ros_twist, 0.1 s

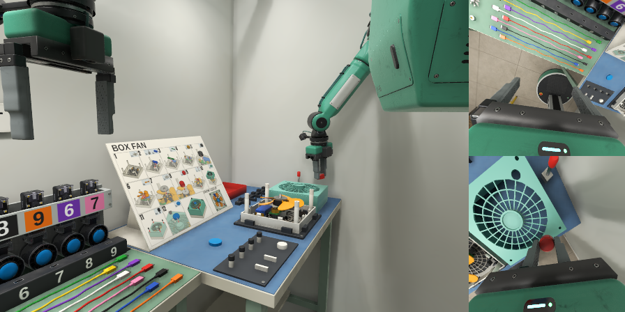R 232 -650 120, -8 -12 -99, -56 -82 14, 31. L 529 228 322, 0 0 -100, 0 -100 0, 110. Base. Camera 228 511 336, 29 -95 -13, -96 -30 1

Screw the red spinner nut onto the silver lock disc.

right_twist: {linear: {x: 0.061, y: 0.121, z: -0.001}, angular: {x: 0.23, y: 0.30, z: 1.67}}
right_gripper: {position: 0.021}
left_twist: {linear: {x: 0.000, y: 0.000, z: 0.000}, angular: {x: 0.00, y: 0.00, z: 0.00}}
left_gripper: {position: 0.110}
cmd_vel: {linear: {x: 0.000, y: 0.000}, angular: {z: 0.00}}
